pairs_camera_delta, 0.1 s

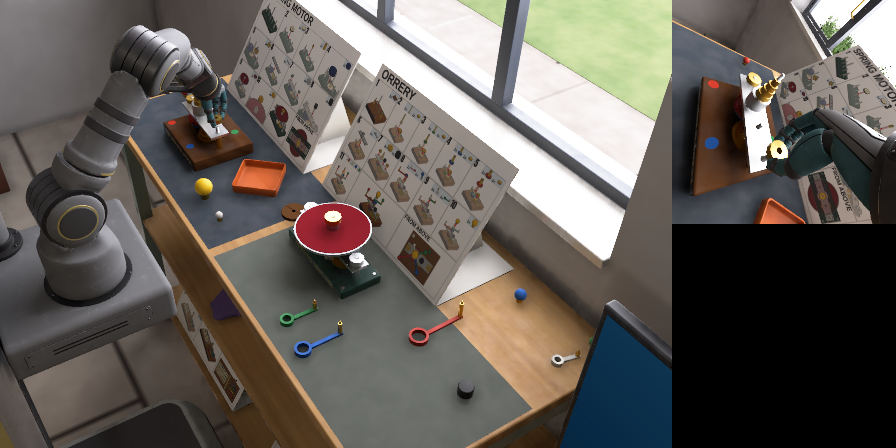R -268 -236 1675, 0 75 66, 26 -64 72, 20, tips 12 23 104, 20 55 105, 6 55 105. Base. Camera 1043, 0 -75 -66

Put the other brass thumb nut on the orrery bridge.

position x=+0 y=+6 z=+2 grip=-15 thumb thumb_x=+2 thumb_y=+14 thumb_z=-4 index index_x=-2 index_y=-9 index_z=-2 middle middle_x=+0 middle_y=-5 middle_z=-2 | base forward=+0 left=+0 turn_left=+0.0
